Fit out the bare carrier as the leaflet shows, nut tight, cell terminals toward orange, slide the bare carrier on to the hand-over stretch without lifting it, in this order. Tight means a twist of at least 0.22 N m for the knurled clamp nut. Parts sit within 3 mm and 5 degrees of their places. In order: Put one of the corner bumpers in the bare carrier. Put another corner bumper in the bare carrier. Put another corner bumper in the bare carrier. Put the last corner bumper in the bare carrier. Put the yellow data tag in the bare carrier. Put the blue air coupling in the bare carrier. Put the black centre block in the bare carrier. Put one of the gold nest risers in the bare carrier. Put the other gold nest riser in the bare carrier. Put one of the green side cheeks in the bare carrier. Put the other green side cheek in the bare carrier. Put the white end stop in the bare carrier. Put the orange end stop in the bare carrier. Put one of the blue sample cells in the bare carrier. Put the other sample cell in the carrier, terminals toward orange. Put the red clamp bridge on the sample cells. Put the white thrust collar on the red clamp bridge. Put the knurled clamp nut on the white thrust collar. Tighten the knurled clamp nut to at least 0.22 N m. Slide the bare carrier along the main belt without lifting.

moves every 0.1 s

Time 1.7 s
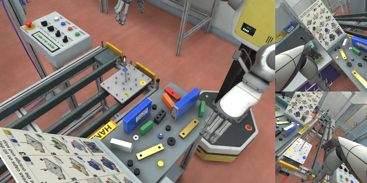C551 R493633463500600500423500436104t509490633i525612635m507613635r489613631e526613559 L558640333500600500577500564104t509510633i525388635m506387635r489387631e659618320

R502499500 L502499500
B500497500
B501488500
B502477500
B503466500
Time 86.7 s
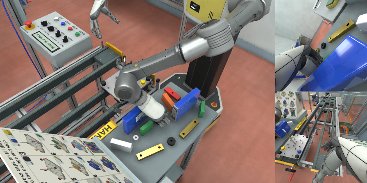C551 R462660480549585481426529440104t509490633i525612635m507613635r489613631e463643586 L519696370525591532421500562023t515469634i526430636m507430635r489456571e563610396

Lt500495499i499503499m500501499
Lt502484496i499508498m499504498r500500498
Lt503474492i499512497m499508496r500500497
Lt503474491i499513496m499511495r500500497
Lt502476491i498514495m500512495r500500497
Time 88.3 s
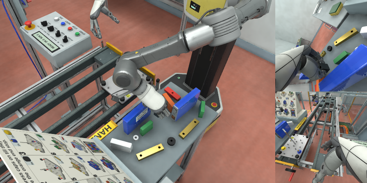C551 R462660480549585481426529440104t509490633i525612635m507613635r489613631e463643586 L518681372528591530427500568019t516467634i526431635m508431635r489453560e565598396

L495462511500518500500t502476491
L495465511500518500500t502476491
L495467512500518500500t502476491
L495467512500518500500t502476492
L495467512500518500500t502476492e503478508
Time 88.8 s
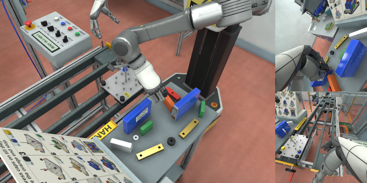C551 R462660480549585481426530440104t509490633i525612635m507613635r489613631e463643586 L515662378536592518454500589019t516467634i526431635m508431635r488453560e569583398

L495467512500518500500t502476491
L495468513500518499500t503476491
L495471512501518499500t503475491
L495475511501518500500t503476492
L495480512500518500500t503476492
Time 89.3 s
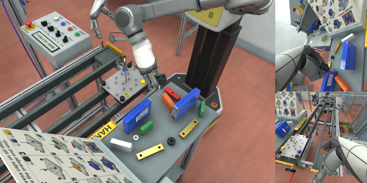C551 R462660480549585481426530440104t509490633i525612635m507613635r489613631e463643586 L511646384541591505487500599019t516467634i526431635m508431635r488453560e574572401

L495487512500518500500t503476491
L496493512500518500500t503475491
L496497512501518501500t503475491e505494500
L496499512501518501500t503476491
L496499512500518500500t503476491
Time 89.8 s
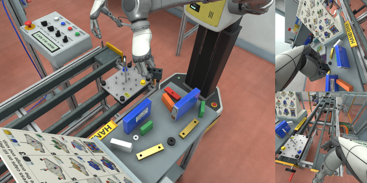C551 R462660480549585481426530440104t509490633i525612635m507613635r489613631e463643586 L508643390540591491521500598019t516467634i526431635m508431635r488453560e578567401

L496499512500518500500t503476491
L495499512500518501500t503476492
L496499511501518501500t503476492
L496500511501518500500t503476492
L497500511500518500500t503476491i497514495
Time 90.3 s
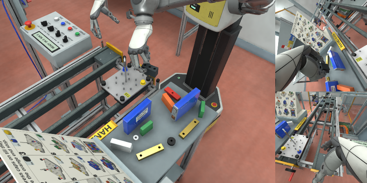C551 R462660480549585481426530440104t509490633i525612635m507613635r489613631e463643586 L505642396535591478553500585019t516467634i526432635m508431635r488453560e582566399

L497499512500518500500t503475491e507499497
L496499512501518500500t503475491e507499496
L496499512501518501500t503475492m499511496e508502494
L497499511500518501500t503475492e508503493
L497500511500519500500t503475492e508504493
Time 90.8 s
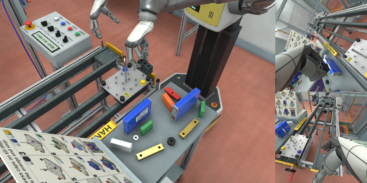C551 R462660480549585481426530440104t509490633i525612635m507613635r489613631e463643586 L501642402525591467579500562019t516467634i525432635m507431635r488453560e586566397

L496499511501519500500t503475491e508504493
L496499511501518500500t503475491
L497499511501518501500t503475491
L497499511500518501500t503475491
L497500511500518500500t503475491
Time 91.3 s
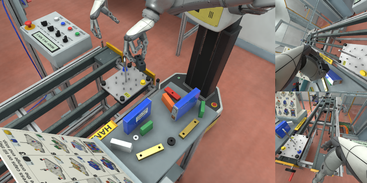C551 R462660480549585481426529440104t509490633i525612635m507613635r489613631e463643586 L498642408513591461595500531019t516467634i525432635m507431635r488453560e591568393

L497500510501518500500t503475491
L497499510501518500500t503475491e507505494
L497499510501518501500t503475491e507504495
L497499510500518501500t503475491
L496499510500519500500t503475491
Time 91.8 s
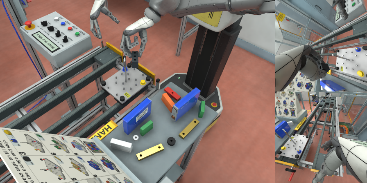C551 R462660480549585481426529440104t509490633i525612635m507613635r489613631e463643586 L495643413499591459600500497019t516467634i525432635m507431635r488453560e595570390

L496499511501519500500t503475491
L497499510501518500500t503475491
L497499510501518500500t503475491
L497499510501518501500t503475491
L496499510500518501500t503475491e501500499
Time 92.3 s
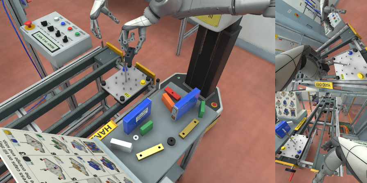C551 R462660480549585481426529440104t509490633i525612635m507613635r489613631e463643586 L492642419485591462593500463019t516467634i525432635m507431635r488453560e598572388

L496500509500518500500t503475491e499497502
L497500510501518500500t503475491e498496503
L497500509501517500500t503475491
L497499508500515500500t503475491
L498502507500512500500t503475491
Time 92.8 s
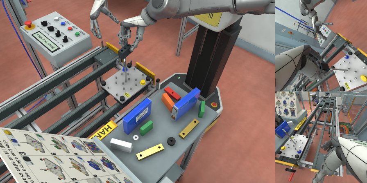C551 R462660480549585481426529440104t509490633i525612635m507613635r489613631e463643586 L489643425474591468576500436019t516467634i525432635m507431635r488453560e597569390

L499505505500508500500t503475491
L500507502500504500500t503475491
L502508500501502500500t503475491
L503506500t503475491
Lt503475491
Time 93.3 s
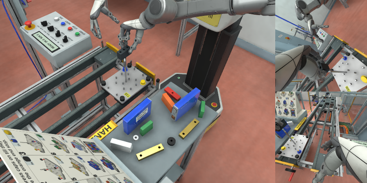C551 R462660480549585481426530440104t509490633i525612635m507613635r489613631e463643586 L488647426471591472571500429019t516467634i525432635m507431635r488453560e596571389

Lt503475491
Lt503475491
L501499500499500501500t503475491
L502501500499501501500t503475491
L502503501499502501500t503475491
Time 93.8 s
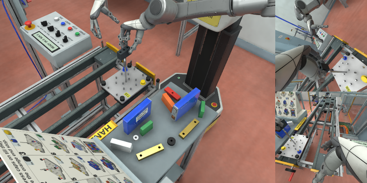C551 R462660480549585481426529440104t509490633i525612635m507613635r489613631e463643586 L488647426470591471570500429019t516467634i525432635m507431635r488453560e596571389

L502504501t503475491
L502504500500501501500t503475491
L502505500t503475491
L502505500t503475491
L502505500t503475491
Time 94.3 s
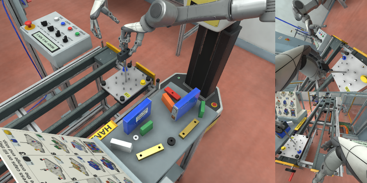C551 R462660480549585481426529440104t509490633i525612635m507613635r489613631e463643586 L488650426469591471569500428019t516467634i525432635m507431635r488453560e596574388

L502505500t503475491
L502505500t503475491
L502505500t503475491
L502504501t503475491
Lt503475491
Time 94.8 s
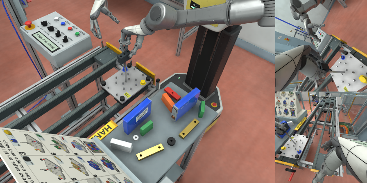C551 R462660480549585481426529440104t509490633i525612635m507613635r489613631e463643586 L488653426469591471569500428019t516467634i525432635m507431635r488453560e595577386

L501500500t503475491
Lt503475491
Lt503475491
L502502500t503475491
L502509500t503475491
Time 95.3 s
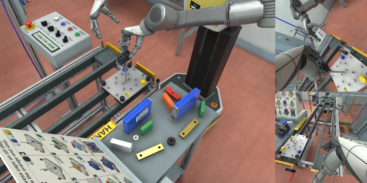C551 R462660480549585481426529440104t509490633i525612635m507613635r489613631e463643586 L488654426469591471569500428019t516467634i525432635m507431635r488453560e595577386

L502517500t503475491
L502524500t503475491
L502528500t503475491
L502530500t503475491
L502530500t503475491e493527494
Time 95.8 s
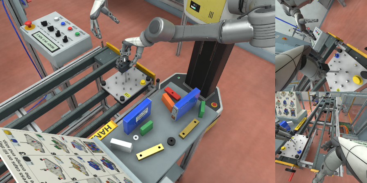C551 R462660480549585481426529440104t509490633i525612635m507613635r489613631e463643586 L488668426470591471569500428019t516467634i525432635m507431635r488453560e592590382

L501529500t503475491
L502529501t503475491
L502530501t503475491
L502527500t503475491
L502520500t503475491
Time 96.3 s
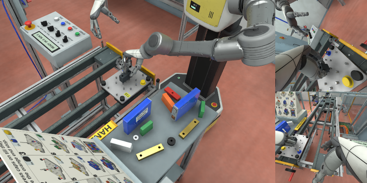C551 R462660480549585481426529440104t509490633i525612635m507613635r489613631e463643586 L488684426469591471569500428019t516467634i525432635m507431635r488453560e590605379

L502513500t503475491
L502509500t503475491
L501507500t503475491
L501505500t503475491
L501503500t502475491
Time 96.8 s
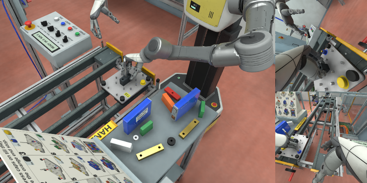C551 R462660480549585481426529440104t509490633i525612635m507613635r489613631e463643586 L488689426469591471569500428019t516467634i525432635m507431635r488453560e590610379

Lt502475491
Lt502475491
Lt502475491
Lt502475491
Lt501485496i499508498m499506498
L502498499t500497500i500501500m500501500
L502498499499500500500t500501500i500499500m500499500
hold
